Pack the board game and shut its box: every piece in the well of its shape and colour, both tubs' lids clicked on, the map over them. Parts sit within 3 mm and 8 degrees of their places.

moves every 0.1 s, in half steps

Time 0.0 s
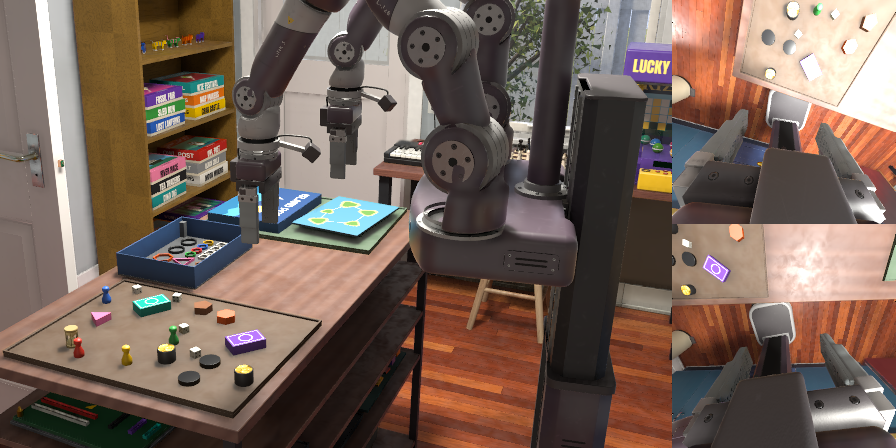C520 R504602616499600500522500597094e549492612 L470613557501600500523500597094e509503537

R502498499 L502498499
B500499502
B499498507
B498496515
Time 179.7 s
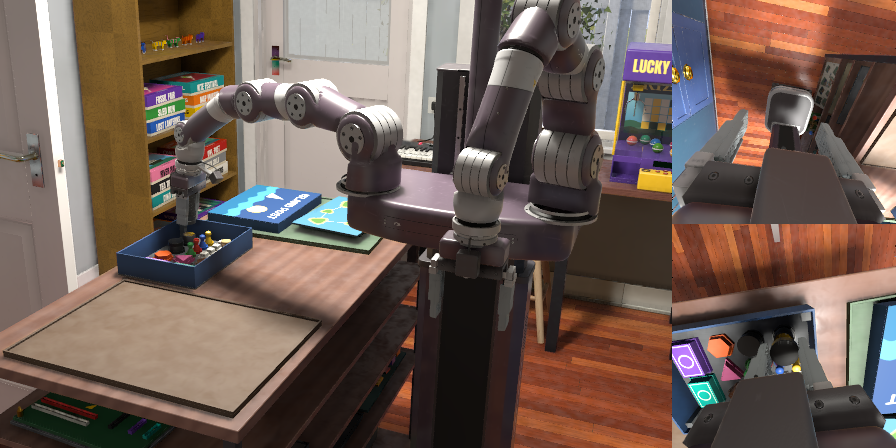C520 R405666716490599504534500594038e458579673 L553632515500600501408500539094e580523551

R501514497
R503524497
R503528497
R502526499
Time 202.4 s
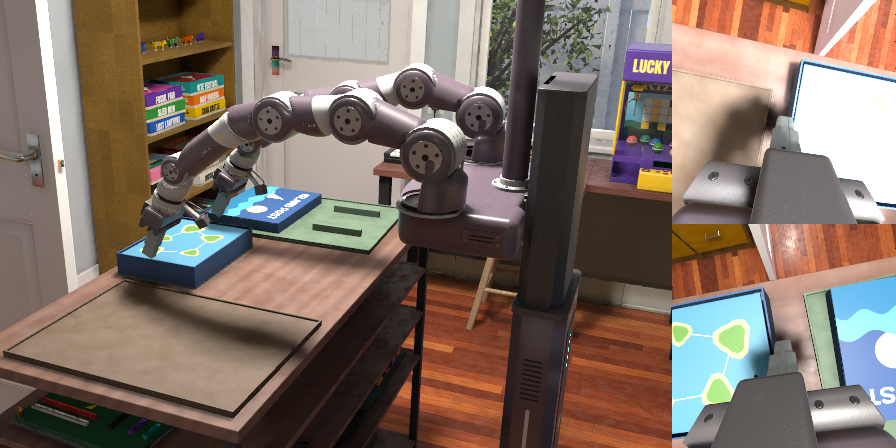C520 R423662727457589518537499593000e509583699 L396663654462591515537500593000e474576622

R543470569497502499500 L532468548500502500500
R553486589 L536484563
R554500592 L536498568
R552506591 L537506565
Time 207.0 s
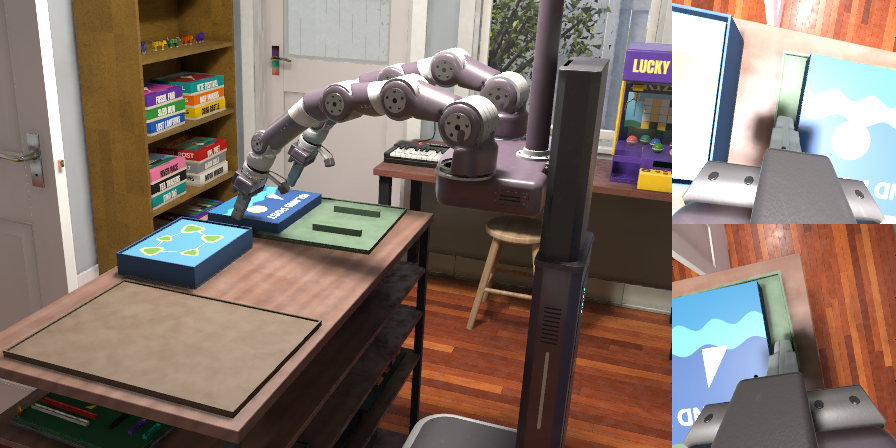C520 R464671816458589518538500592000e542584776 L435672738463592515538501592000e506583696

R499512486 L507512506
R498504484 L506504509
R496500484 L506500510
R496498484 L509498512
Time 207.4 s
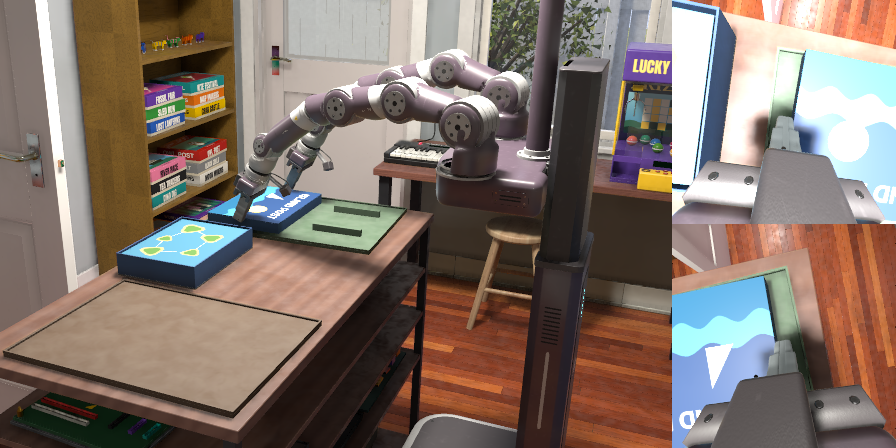C520 R463672813458589518538500592000e541586775 L435673741462591515538501592000e507586697

R497498486 L509498512
R499498487
hold
hold
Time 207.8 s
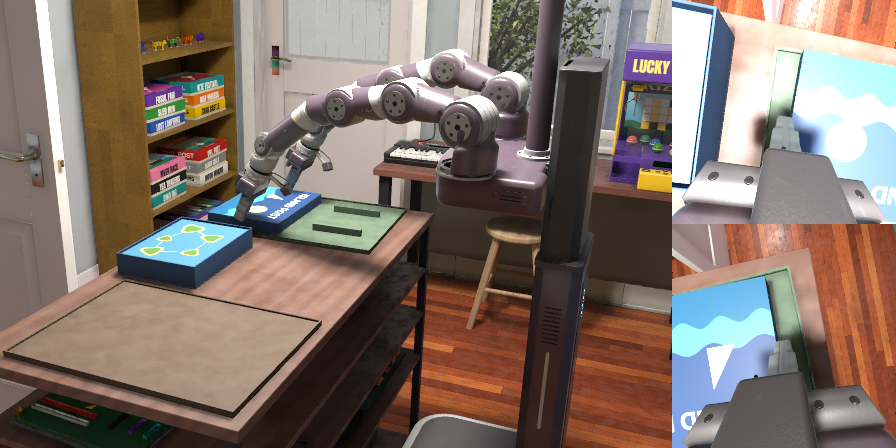C520 R463672813458589519539499592000e541586774 L436673741462591514538502592000e507587698

hold
R499486492 L507486506
R499472492 L506472504
R499446492 L504446505
R501430491 L506428504
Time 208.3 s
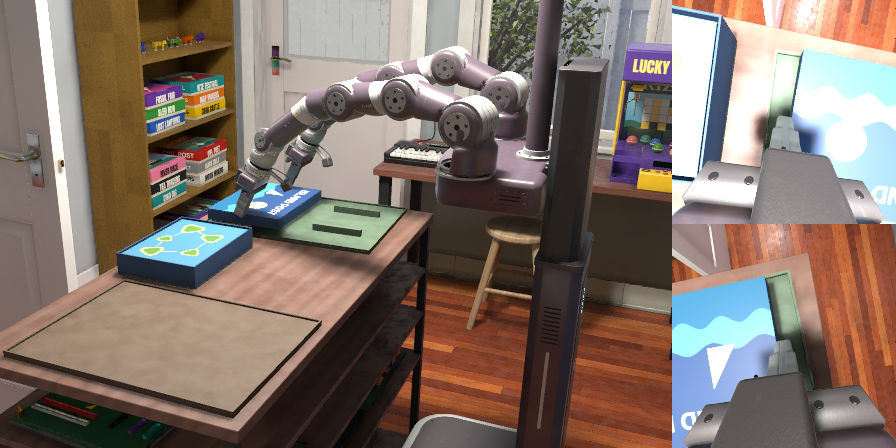C520 R463668813458589519539499592000e541581774 L436669741462591514538502592000e508582698

R501426491 L506424504
R501438491 L506436504
R499460492 L504460505
hold
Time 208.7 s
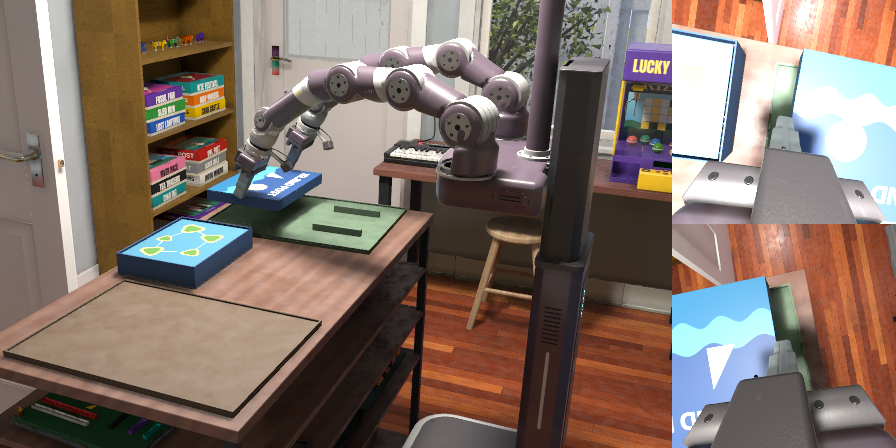C520 R463656813458589519539499592000e542572773 L436656741462591514538502592000e509572697

hold
hold
hold
B500501500
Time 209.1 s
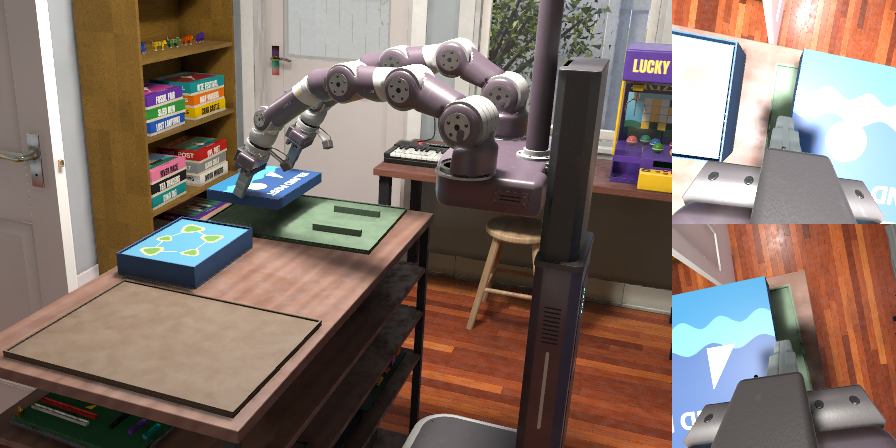C520 R463656813458589519539499592000e542572773 L436656741462591514538502592000e509572697

B500507500
B500518500
B500532500
B500545500
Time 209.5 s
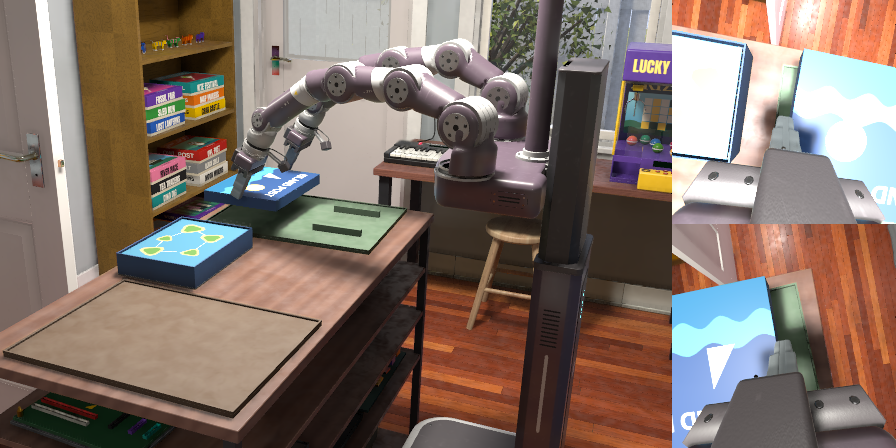C520 R461656808458589518539499592000e540572767 L434656736462591514538502592000e506572691

B500555500
B500562500
B500565500
B501565501
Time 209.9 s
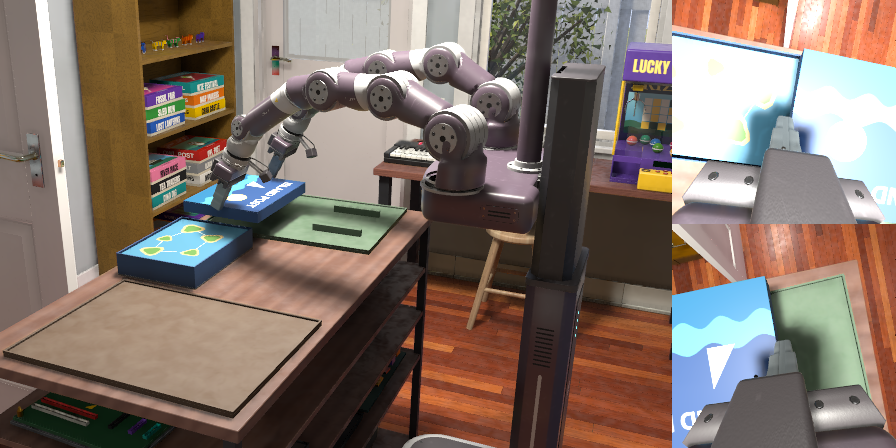C520 R451655783458589519539499592000e530572744 L424656712462591514538502592000e496572668

B501562501
B500557500
B500548500
B500537500
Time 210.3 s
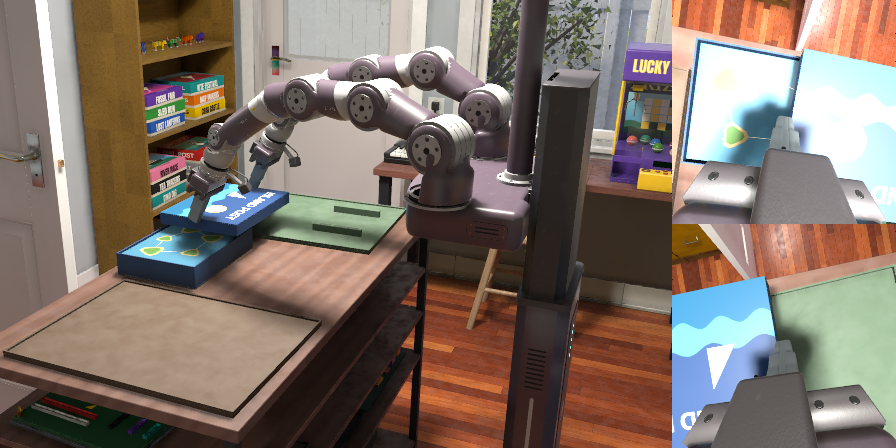C520 R441655761459589519539498592000e521572722 L414657689462592514538501592000e487572646

B500524500
hold
R502498499
hold
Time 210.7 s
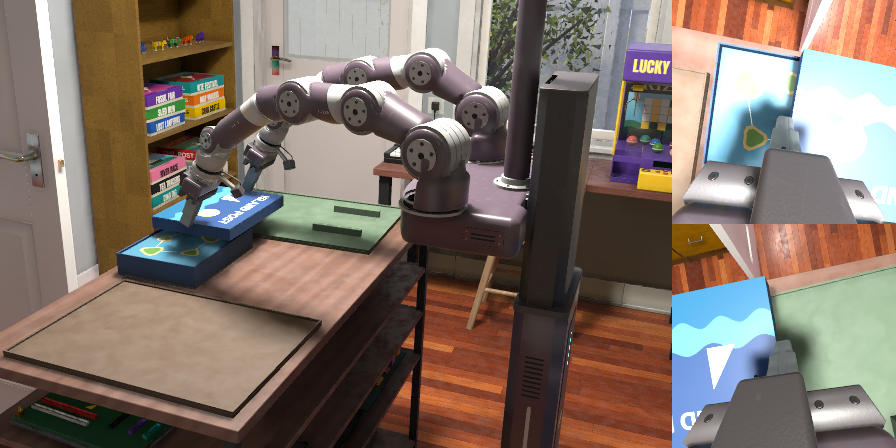C520 R439655756459589519538498592000e519572717 L412657684462591514538501592000e485572641

hold
hold
hold
hold
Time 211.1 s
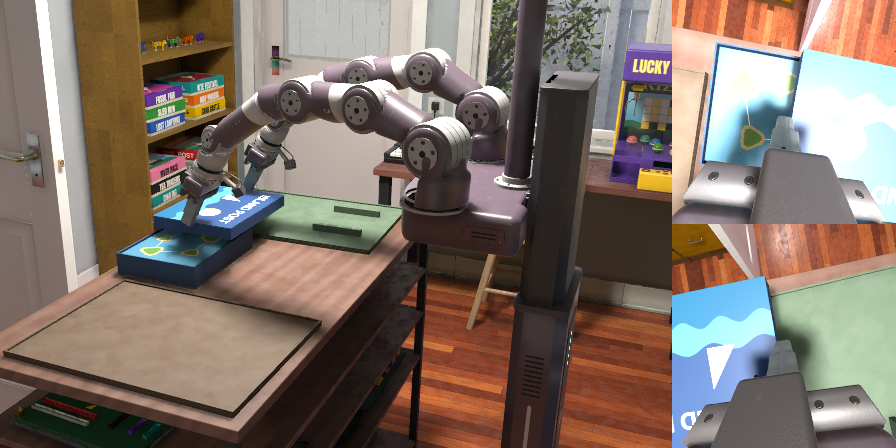C520 R439655756458589519538499592000e519572717 L412656684462591514538502592000e485572641

hold
hold
R486498469 L493498483
R471500445 L480500456
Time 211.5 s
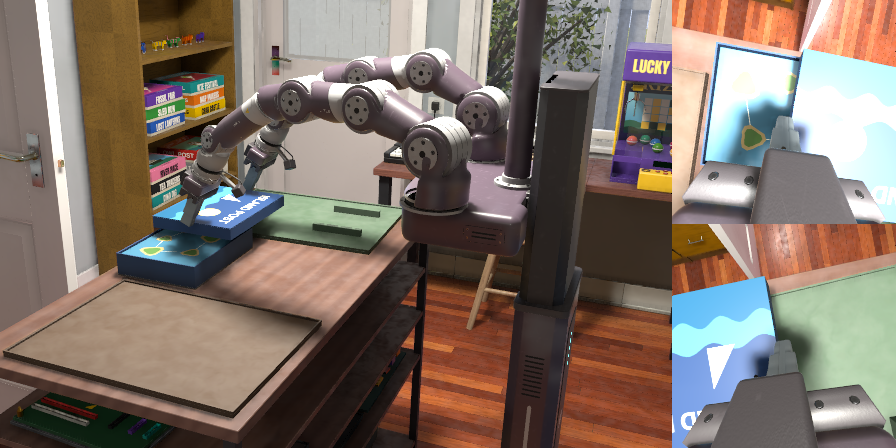C520 R439656755458589518538499592000e518572716 L411657683462591514538502592000e484572640

R458502418 L466502432504500499500
R451502403499498503500 L458502418
R447502399 L455502410502498499500
R447500400 L458502411
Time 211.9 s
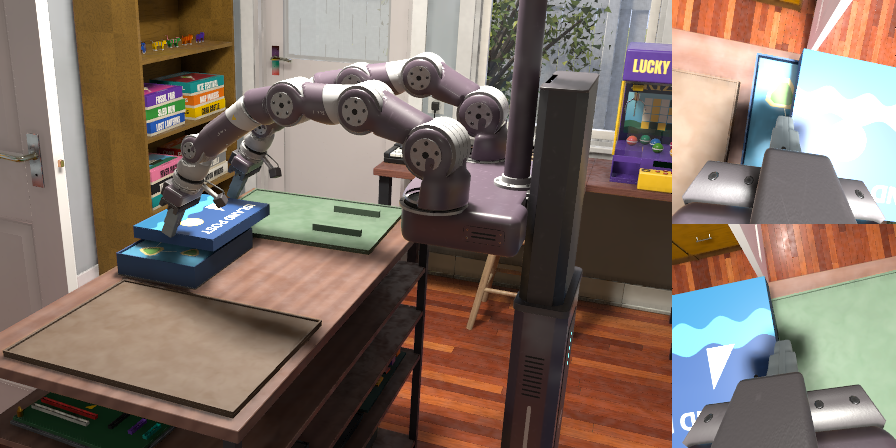C520 R429657738458589519538498592000e513575707 L403658667462591514538501593000e479572631

R456502412496498501500 L463502424
R464500431 L473500442
R478498457 L487498468
R492498480499498503500 L499496492
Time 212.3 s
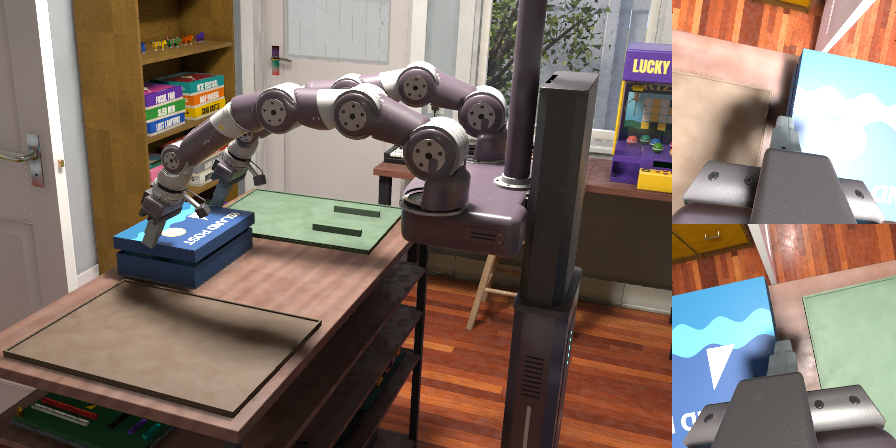C520 R422658725459589518538499593000e509580700 L396659654462592514537501593000e476573624

hold
hold
hold
R501500491 L506504504
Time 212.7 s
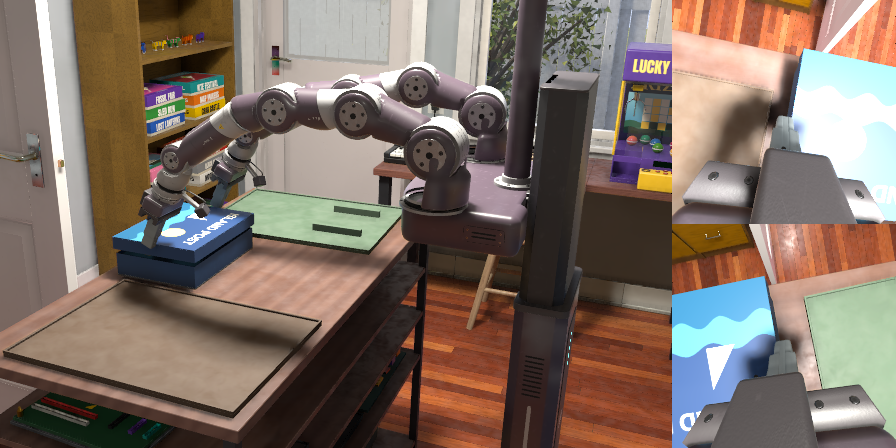C520 R422658725458589518537498593000e509581700 L396659653462591514537502593000e476573623

R501504491 L505512502504500499500
R501508493 L506516504
R500510494 L506514504
R500512496 L507512506
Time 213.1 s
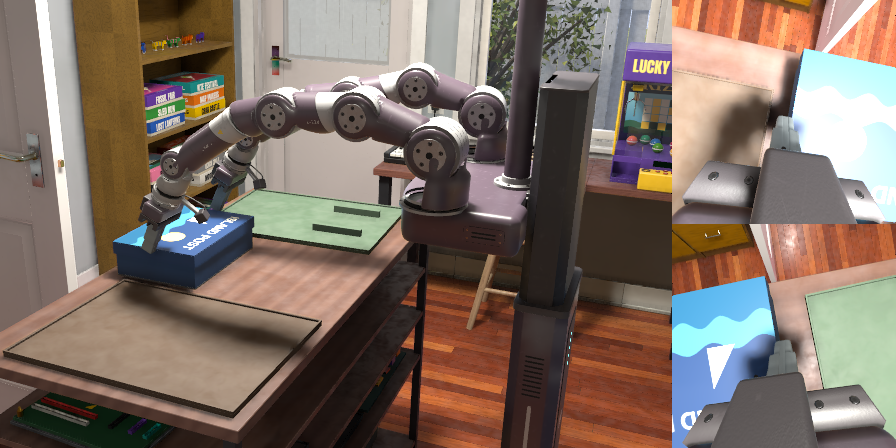C520 R422660725458589518537499593000e509582700 L396662653462592514537501593000e475576623

R501512493 L506512504
R501506493 L506508504
hold
hold
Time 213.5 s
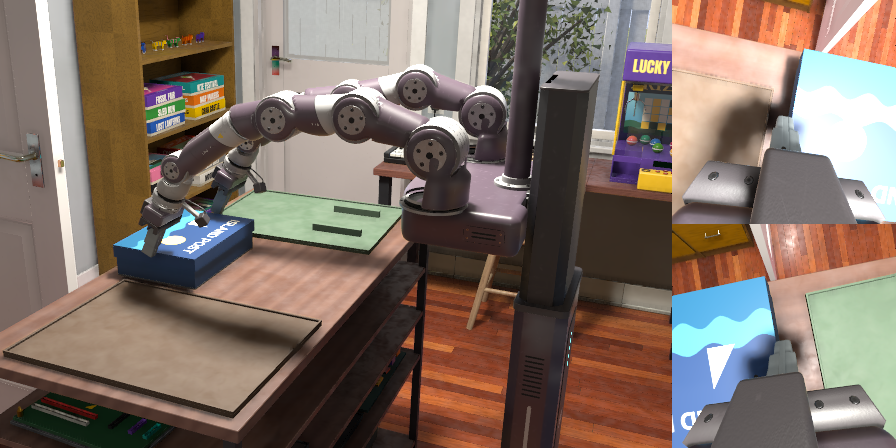C520 R422662725458589518537499593000e509584700 L396664653462591514537501593000e475577623

R500508494 L507508506
R500518494 L507518506
R501522493 L506522504
R501518493 L504518505
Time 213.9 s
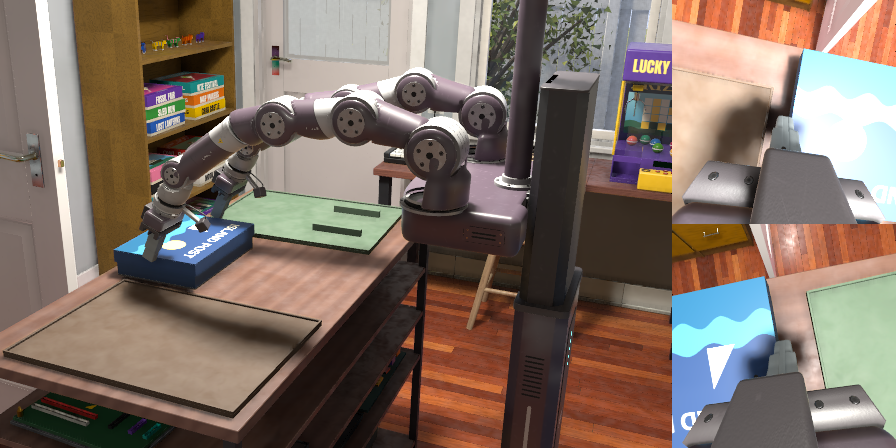C520 R422666725458589518537499593000e509586700 L396667653462592514537501593000e475580623

R501512493 L504512505
R502508495 L506506504
R502502499 L504504500
R503500501 L503502497
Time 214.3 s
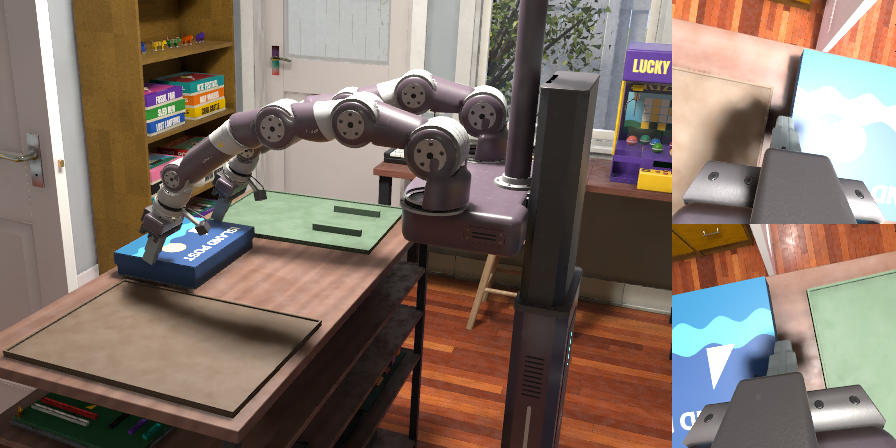C520 R422667725458589518537499593000e509588700 L396668653462591515537500593000e475581623

R504500505 L501502493
R506500509 L499500492
R507498512 L497498488
R509496512 L499496487
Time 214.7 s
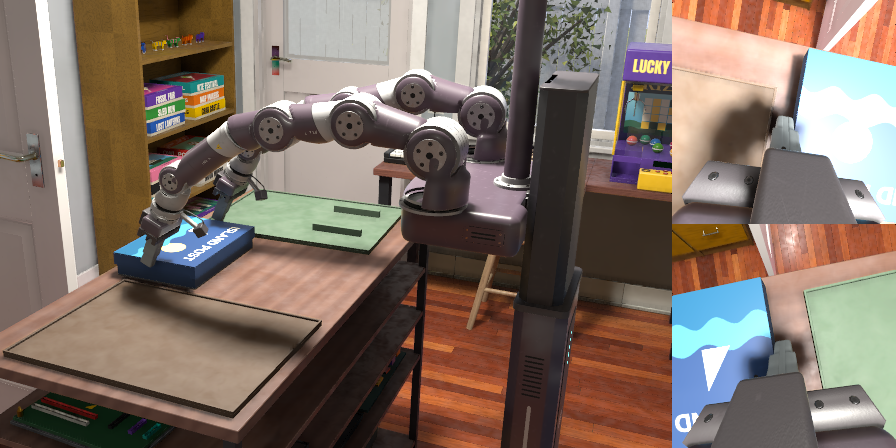C520 R423668727458589517537499593000e509588701 L395669651463592515537500593000e474582622

L501496491
R505496502
hold
hold
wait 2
